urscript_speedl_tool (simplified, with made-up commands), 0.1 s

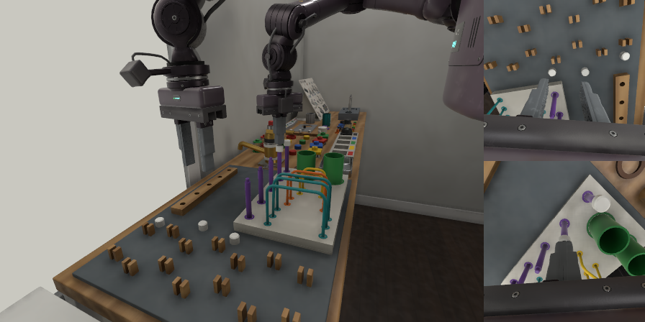R 93 174 658, 0 100 1, 95 0 32, 0. L -83 136 400, 0 100 0, -75 0 66, 40. Base. Camera 327, -2 33 94, 100 5 0

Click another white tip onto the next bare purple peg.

right: speedl(in_tool([0.000, -0.001, 0.028, 0.00, 0.00, 0.00]), a=5)
right: rq_move(255)
left: speedl(in_tool([0.000, 0.000, 0.000, 0.00, 0.00, 0.00]), a=5)
left: rq_move(161)
set_base([0.000, 0.000, 0.00])
